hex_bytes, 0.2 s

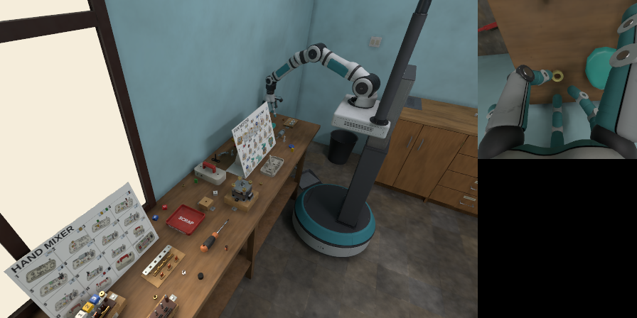R 250 910 1848, 0 100 0, -100 0 -1, 38, tips 0 -27 147, 113 -36 129, 16 22 147, -16 22 147, -112 -37 129. Base. Camera 958, 1 60 80, 100 -2 0

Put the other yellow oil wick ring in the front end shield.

8028028C8800800800C1C800800800800800800800800800800800800800800800800800800
